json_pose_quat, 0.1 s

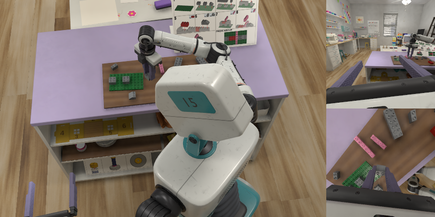R 538 -288 871, 0 0 -100, -99 15 0, 30. L 395 355 1065, 74 -67 -10, -65 -74 16, 128. Base. Camera -164 439 2182, 35 -40 -85, -77 -64 -1
{"right": {"position": [0.538, -0.288, 0.871], "rotation": [0.001, 0.654, -0.757, 0.001], "gripper": 0.030}, "left": {"position": [0.395, 0.355, 1.065], "rotation": [0.292, 0.710, -0.209, 0.606], "gripper": 0.128}, "base": [0.000, 0.000, 0.000]}

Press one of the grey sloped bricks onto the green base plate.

{"right": {"position": [0.548, -0.282, 0.871], "rotation": [0.001, 0.589, -0.808, 0.001], "gripper": 0.001}}
